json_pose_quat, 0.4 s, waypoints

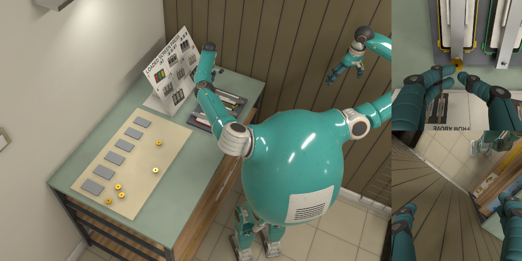R 267 -350 1154, 0 0 -100, 0 100 0, 126, tips 0 -75 146, 12 74 147, -12 74 147. L 640 170 886, 0 0 -100, -73 68 -1, 3, tips 0 10 143, 12 -10 145, -12 -11 145. Base. Camera -711 571 2262, 60 -15 -79, -23 -97 0
{"right": {"position": [0.267, -0.350, 1.154], "rotation": [0.001, 0.000, 1.000, 0.000], "gripper": 0.126, "thumb": [0.000, -0.075, 0.146], "index": [0.012, 0.074, 0.147], "middle": [-0.012, 0.074, 0.147]}, "left": {"position": [0.640, 0.170, 0.886], "rotation": [0.001, -0.398, 0.917, -0.002], "gripper": 0.003, "thumb": [0.000, 0.010, 0.143], "index": [0.012, -0.010, 0.145], "middle": [-0.012, -0.011, 0.145]}, "base": [0.000, 0.000, 0.000]}

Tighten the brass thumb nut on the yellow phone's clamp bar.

{"right": {"position": [0.267, -0.350, 1.153], "rotation": [0.000, 0.000, 1.000, 0.000]}, "left": {"position": [0.641, 0.171, 0.891], "rotation": [0.001, -0.389, 0.921, -0.002], "gripper": 0.001, "thumb": [0.000, 0.009, 0.145], "index": [0.012, -0.008, 0.146], "middle": [-0.012, -0.009, 0.147]}}
